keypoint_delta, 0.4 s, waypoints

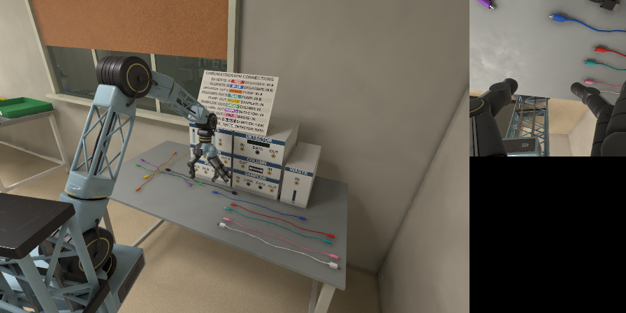R -128 619 998, -2 98 -21, 96 -4 -28, 89, tips 0 -63 176, 30 123 159, 0 50 178, -30 125 157. Base. Camera 774, 2 45 89, 100 -4 0

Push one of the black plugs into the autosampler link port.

R528520502519498531411498472t500514500i500502498m500482482r500500500
